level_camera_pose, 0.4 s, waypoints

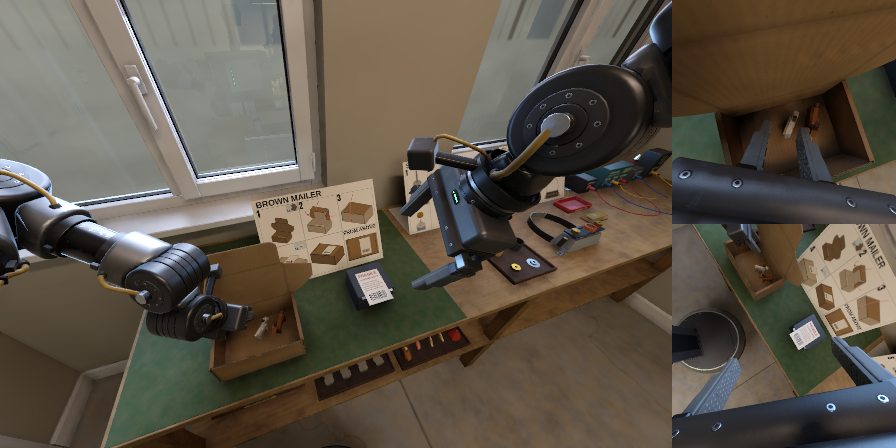R 117 245 245, -33 90 29, 1 -30 95, 110. L -235 545 299, 8 87 48, 99 0 -16, 31. Base. Camera 685, 0 65 76, 100 0 0
R529561311467590529501470595110 L441636325508587548599500484031 B500500500

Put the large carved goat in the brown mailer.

R529561311468590529501470595110 L401635311507589545599500485031
